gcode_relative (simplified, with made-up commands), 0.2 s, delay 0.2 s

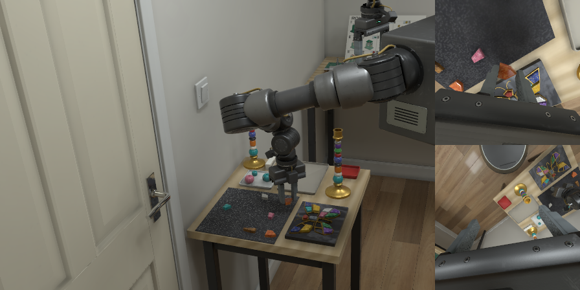R 316 -31 484, 0 0 -100, 0 100 0, 110. L 413 257 57, 0 0 -100, -31 -95 0, 32. Camera -698 1339 989, 73 -54 -42, -62 -78 -9

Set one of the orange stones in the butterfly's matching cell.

T2 G91 G1 X-16.5 Y2.8 Z0.2 A0.1 B0.2 C22.9 S25.5
